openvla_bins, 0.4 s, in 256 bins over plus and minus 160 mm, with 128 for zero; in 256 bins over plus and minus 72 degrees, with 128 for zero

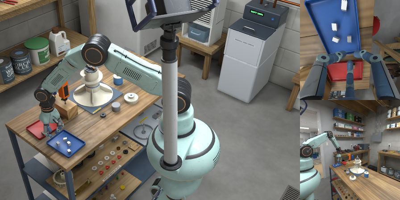R -478 158 1691, -4 78 63, -97 12 -21, 23, tips 0 -20 147, 17 10 146, -17 10 146. Base. Camera 2045, 3 -78 -63

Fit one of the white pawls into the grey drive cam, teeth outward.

144 147 128 128 128 128 42 128 128 128 128 128 128 128 128 128 128 128 128
